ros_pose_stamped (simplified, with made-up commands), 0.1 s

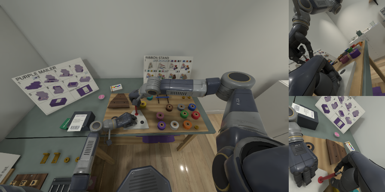R 499 -15 139, 0 -1 -100, 71 70 -1, 6, tips 15 31 124, 15 63 126, 7 42 71, -10 41 63, -22 40 56. L 426 -1 30, 17 -63 -76, -20 73 -65, 0, tips 21 -44 80, 18 -46 124, 6 -44 75, -10 -40 66, -23 -38 59. Base. Camera 109 -12 635, 67 -10 -73, -15 -99 0
right_pose: {position: {x: 0.4986, y: -0.0149, z: 0.1388}, orientation: {x: 0.386, y: 0.922, z: -0.005, w: 0.004}}
right_gripper: {position: 0.0065}
right_thumb: {thumb_x: 0.0149, thumb_y: 0.0309, thumb_z: 0.1242}
right_index: {index_x: 0.0154, index_y: 0.0627, index_z: 0.1255}
right_middle: {middle_x: 0.0067, middle_y: 0.0419, middle_z: 0.0708}
right_ring: {ring_x: -0.0100, ring_y: 0.0410, ring_z: 0.0635}
right_little: {little_x: -0.0215, little_y: 0.0400, little_z: 0.0557}
left_pose: {position: {x: 0.4260, y: -0.0009, z: 0.0296}, orientation: {x: -0.125, y: 0.929, z: -0.344, w: 0.043}}
left_gripper: {position: 0.0000}
left_thumb: {thumb_x: 0.0212, thumb_y: -0.0438, thumb_z: 0.0803}
left_index: {index_x: 0.0180, index_y: -0.0455, index_z: 0.1238}
left_middle: {middle_x: 0.0059, middle_y: -0.0436, middle_z: 0.0748}
left_ring: {ring_x: -0.0098, ring_y: -0.0403, ring_z: 0.0660}
left_little: {little_x: -0.0227, little_y: -0.0385, little_z: 0.0594}
base: {forward: 0.0000, left: 0.0000, turn_left: 0.000}

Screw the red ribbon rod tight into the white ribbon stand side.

right_pose: {position: {x: 0.5013, y: -0.0154, z: 0.1383}, orientation: {x: 0.246, y: 0.969, z: -0.001, w: -0.001}}
right_gripper: {position: 0.0063}
right_thumb: {thumb_x: 0.0151, thumb_y: 0.0309, thumb_z: 0.1242}
right_index: {index_x: 0.0159, index_y: 0.0619, index_z: 0.1255}
right_middle: {middle_x: 0.0058, middle_y: 0.0417, middle_z: 0.0721}
right_ring: {ring_x: -0.0100, ring_y: 0.0410, ring_z: 0.0655}
right_little: {little_x: -0.0215, little_y: 0.0399, little_z: 0.0576}
left_pose: {position: {x: 0.4279, y: -0.0001, z: 0.0196}, orientation: {x: -0.125, y: 0.932, z: -0.337, w: 0.044}}
left_thumb: {thumb_x: 0.0210, thumb_y: -0.0439, thumb_z: 0.0798}
left_index: {index_x: 0.0186, index_y: -0.0371, index_z: 0.1196}
left_middle: {middle_x: 0.0059, middle_y: -0.0436, middle_z: 0.0747}
left_ring: {ring_x: -0.0102, ring_y: -0.0405, ring_z: 0.0656}
left_little: {little_x: -0.0227, little_y: -0.0385, little_z: 0.0593}
base: {forward: 0.0001, left: -0.0001, turn_left: 0.000}
